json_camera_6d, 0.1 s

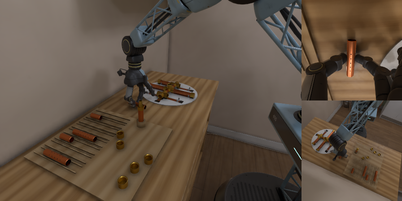R -75 7 847, -1 88 47, 54 -39 75, 16, tips 0 -23 175, 30 114 166, 0 17 177, -30 116 164. Base. Camera 437, 1 -88 -47
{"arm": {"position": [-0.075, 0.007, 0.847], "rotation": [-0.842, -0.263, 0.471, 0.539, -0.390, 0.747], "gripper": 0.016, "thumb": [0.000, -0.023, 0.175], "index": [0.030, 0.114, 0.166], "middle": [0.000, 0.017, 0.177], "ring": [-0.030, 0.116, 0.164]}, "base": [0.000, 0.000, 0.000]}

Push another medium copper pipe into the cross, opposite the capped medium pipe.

{"arm": {"position": [-0.058, -0.026, 0.842], "rotation": [-0.842, -0.263, 0.471, 0.539, -0.390, 0.746], "gripper": 0.001, "thumb": [0.000, -0.014, 0.172], "index": [0.030, 0.106, 0.171], "middle": [0.000, 0.004, 0.172], "ring": [-0.030, 0.108, 0.169]}, "base": [0.000, 0.000, 0.000]}
